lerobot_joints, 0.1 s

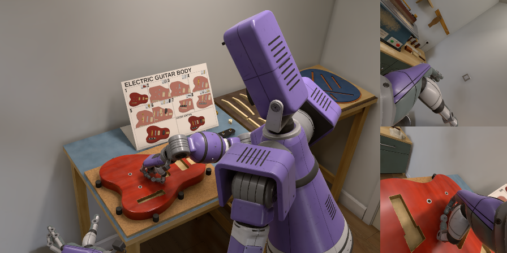R joints 49 19 -49 102 8 -86 50, 496 -50 54, -4 -2 -100, 100 -2 -4, 12, tips 16 28 106, 18 65 108, 7 45 63, -10 44 55. L joints 6 26 49 115 83 -51 55, 430 432 309, 72 -70 1, -69 -71 12, 96, tips 15 12 123, 21 -106 124, 4 -106 125, -13 -107 122. Torso joints 489. Base. Camera -164 978 1181, 37 -73 -58, -87 -48 5
{"right_j1.pos": 49.0, "right_j2.pos": 18.8, "right_j3.pos": -48.5, "right_j4.pos": 101.8, "right_j5.pos": 8.2, "right_j6.pos": -86.0, "right_j7.pos": 50.0, "right_grip.pos": 12, "right_thumb_x.pos": 15.9, "right_thumb_y.pos": 28.1, "right_thumb_z.pos": 105.9, "right_index_x.pos": 17.8, "right_index_y.pos": 65.1, "right_index_z.pos": 108.3, "right_middle_x.pos": 6.7, "right_middle_y.pos": 45.2, "right_middle_z.pos": 63.1, "right_ring_x.pos": -10.0, "right_ring_y.pos": 43.5, "right_ring_z.pos": 55.5, "left_j1.pos": 5.7, "left_j2.pos": 26.3, "left_j3.pos": 48.6, "left_j4.pos": 115.1, "left_j5.pos": 83.2, "left_j6.pos": -50.7, "left_j7.pos": 54.6, "left_grip.pos": 100, "left_thumb_x.pos": 15.0, "left_thumb_y.pos": 12.0, "left_thumb_z.pos": 123.1, "left_index_x.pos": 21.1, "left_index_y.pos": -105.6, "left_index_z.pos": 124.2, "left_middle_x.pos": 4.0, "left_middle_y.pos": -106.2, "left_middle_z.pos": 125.3, "left_ring_x.pos": -12.5, "left_ring_y.pos": -106.9, "left_ring_z.pos": 121.5, "t1.pos": 489.4, "forward.pos": 0.0, "left.pos": 0.0, "turn_left.pos": 0.0}

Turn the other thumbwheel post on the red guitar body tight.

{"right_j1.pos": 51.6, "right_j2.pos": 26.0, "right_j3.pos": -49.0, "right_j4.pos": 100.9, "right_j5.pos": 27.2, "right_j6.pos": -71.7, "right_j7.pos": 27.2, "right_grip.pos": 11, "right_thumb_x.pos": 16.9, "right_thumb_y.pos": 29.2, "right_thumb_z.pos": 105.9, "right_index_x.pos": 17.8, "right_index_y.pos": 64.6, "right_index_z.pos": 108.3, "right_middle_x.pos": 6.7, "right_middle_y.pos": 44.7, "right_middle_z.pos": 68.6, "right_ring_x.pos": -10.0, "right_ring_y.pos": 41.0, "right_ring_z.pos": 60.5, "left_j1.pos": 5.7, "left_j2.pos": 26.3, "left_j3.pos": 48.5, "left_j4.pos": 115.1, "left_j5.pos": 83.1, "left_j6.pos": -50.7, "left_j7.pos": 54.7, "left_grip.pos": 100, "left_thumb_x.pos": 15.0, "left_thumb_y.pos": 12.0, "left_thumb_z.pos": 123.1, "left_index_x.pos": 21.1, "left_index_y.pos": -105.6, "left_index_z.pos": 124.2, "left_middle_x.pos": 3.9, "left_middle_y.pos": -106.2, "left_middle_z.pos": 125.3, "left_ring_x.pos": -12.6, "left_ring_y.pos": -106.9, "left_ring_z.pos": 121.5, "t1.pos": 489.4, "forward.pos": -0.2, "left.pos": 0.0, "turn_left.pos": 0.0}
